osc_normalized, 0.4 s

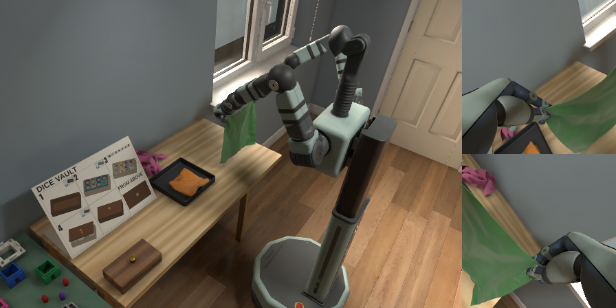R 496 -117 290, -1 8 -100, 99 14 0, 0, tips 12 36 105, 19 42 106, 2 40 106, -10 38 102. L 503 112 293, -2 -33 -94, -100 7 -1, 0, tips 12 -40 104, 22 -43 106, 2 -39 105, -8 -36 47. Base. Camera -263 1276 1194, 41 -67 -62, -82 -57 8

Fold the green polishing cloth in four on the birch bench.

[-0.154, -0.104, 0.059, -0.129, -0.014, 0.027, 1.00, 0.000, 0.000, 0.000, 0.000, 0.000, 0.000, 0.000, 0.000, 0.000, 0.000, 0.000, 0.000, -0.142, -0.102, 0.057, 0.000, 0.000, 0.000, 1.00, 0.000, 0.000, 0.000, 0.000, 0.000, 0.000, 0.000, 0.000, 0.000, 0.000, 0.000, 0.000, 0.000, 0.000, 0.000]
